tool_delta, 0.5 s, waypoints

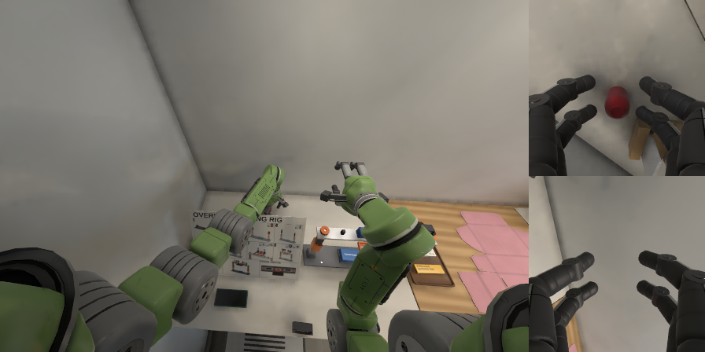R 224 417 334, 6 50 86, 1 -87 50, 45, tips 18 -31 147, 18 31 147, -18 31 147, -18 -30 147. L 34 823 471, 0 100 0, -72 0 -70, 45, tips 18 31 147, 18 -30 147, -18 -31 147, -18 30 146. Base. Camera 1667, 0 77 64, 100 0 0

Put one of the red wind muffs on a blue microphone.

R500500500500500500501t500501500i500500500m500500500r500500500 L500501519500500500501t500500500i500500500m500500500r500500500 B500500500
